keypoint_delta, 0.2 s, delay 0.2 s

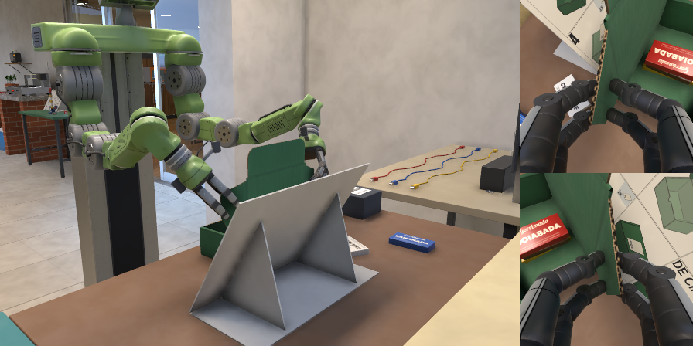R -73 317 976, 66 75 8, 30 -17 -94, 0, tips 18 -7 147, 18 7 146, -18 7 147, -18 -7 146. L 138 317 1200, -4 74 -67, -95 17 25, 0, tips 18 9 144, 18 -6 144, -18 -8 144, -18 7 143. Base. Camera 484, 0 23 97, 100 1 0

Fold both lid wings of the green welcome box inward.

R499500529503501471492504469t500512495i500484492m500482491r500515492 L470499500528502499530506509t500495498i500508496m500510496r500493497
